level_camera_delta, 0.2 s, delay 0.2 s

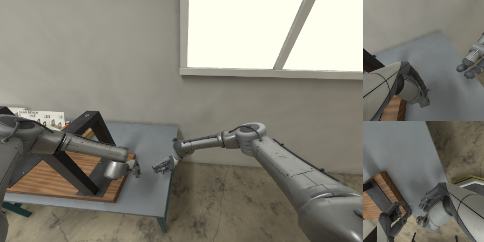R -157 668 403, -92 9 -38, 5 99 10, 18, tips 16 33 134, 25 68 135, 7 68 136, -11 43 72. L -267 726 400, 22 97 -6, 22 -11 -97, 0, tips 19 -44 122, 20 -57 124, 7 -48 68, -12 -47 61. Base. Head -2 37. Camera 1489, 0 61 79, 100 0 0

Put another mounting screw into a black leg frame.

R462542505480520504501t500500500r500500500 L498496496500503498501t500494498i501505498m500500501r500500500 B500500500
